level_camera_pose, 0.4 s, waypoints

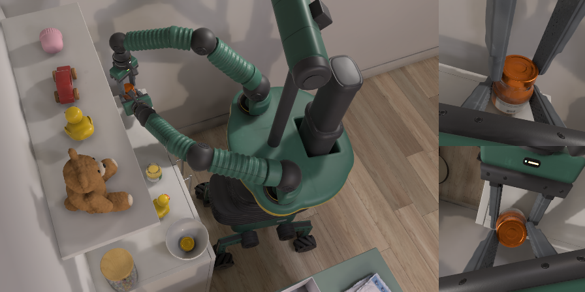R -284 1485 1129, 0 100 0, -60 0 -80, 50. L -283 1538 1129, -40 50 76, 89 0 46, 59. Base. Camera 2361, 6 86 50, 100 -6 0
R429871532500600500440500420050 L429885532460550576589500546059 B500500500

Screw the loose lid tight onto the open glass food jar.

R429872532500600500437500422040 L429885532459550576588500547049
